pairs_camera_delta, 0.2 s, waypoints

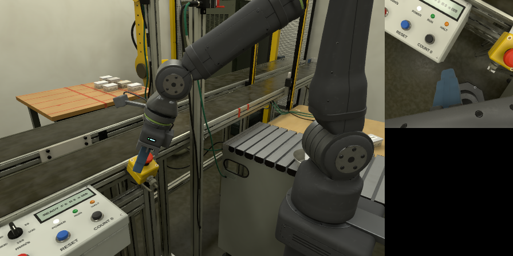R -126 90 613, -39 84 36, -5 -41 91, 0. Camera 561, 0 -91 -41

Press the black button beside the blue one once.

position x=-43 y=+32 z=-16 rotation rx=-0.6 ry=-3.0 rz=-1.1
